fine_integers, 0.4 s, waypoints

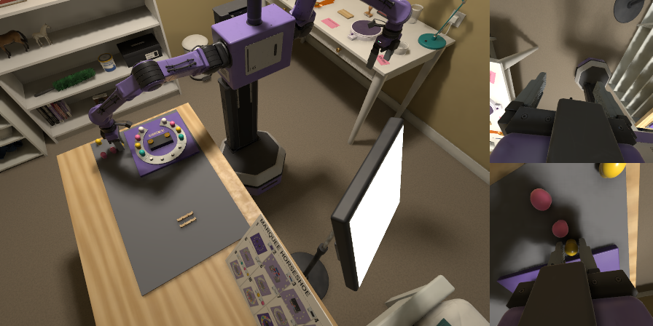R -4 -734 30, 0 0 -100, -98 22 0, 30. L 438 390 306, 0 0 -100, 0 -100 0, 94. Base. Camera 1023 -631 1060, -49 28 -83, 53 85 -3
-370,-73417,2957,-19599,24553,-21,3031,43836,39049,30638,31415,1,2,9400,0,0,0

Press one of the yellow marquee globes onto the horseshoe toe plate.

-370,-73417,3557,-19654,24436,34,123,43866,38972,30623,31413,1,2,9400,-8,0,4
